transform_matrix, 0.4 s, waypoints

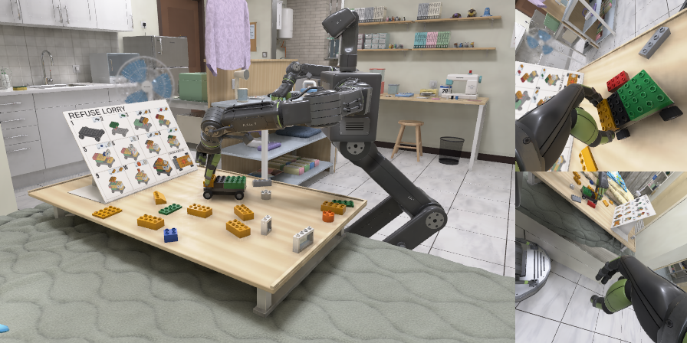R 235 -354 282, 0 0 -100, 64 77 0, 31, tips 15 24 125, 23 70 126, 6 70 125, -10 40 67, -22 39 60. L 514 325 168, 25 2 -97, -3 100 1, 58, tips 16 -11 124, 23 -84 125, 6 -84 125, -10 -43 56, -22 -42 51. Base. Camera 359 1440 529, 0 -96 -29, -100 0 0
right matrix: -0.768 0.641 0.001 0.235 0.641 0.768 -0.003 -0.354 -0.002 -0.002 -1.000 0.282; gripper: 0.031; thumb: 0.015 0.024 0.125; index: 0.023 0.070 0.126; middle: 0.006 0.070 0.125; ring: -0.010 0.040 0.067; little: -0.022 0.039 0.060
left matrix: -0.968 -0.033 0.250 0.514 -0.028 0.999 0.021 0.325 -0.250 0.014 -0.968 0.168; gripper: 0.058; thumb: 0.016 -0.011 0.124; index: 0.023 -0.084 0.125; middle: 0.006 -0.084 0.125; ring: -0.010 -0.043 0.056; little: -0.022 -0.042 0.051
base: 0.000 0.000 0.000

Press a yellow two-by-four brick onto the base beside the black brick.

right matrix: -0.768 0.641 0.002 0.234 0.641 0.768 -0.004 -0.354 -0.004 -0.002 -1.000 0.282; thumb: 0.015 0.023 0.125; index: 0.023 0.069 0.125; middle: 0.006 0.069 0.126; little: -0.021 0.039 0.060
left matrix: -0.968 -0.033 0.250 0.514 -0.029 0.999 0.021 0.325 -0.251 0.013 -0.968 0.168; gripper: 0.043; thumb: 0.016 -0.034 0.121; index: 0.022 -0.070 0.124; middle: 0.006 -0.072 0.123; ring: -0.010 -0.042 0.056; little: -0.021 -0.041 0.051
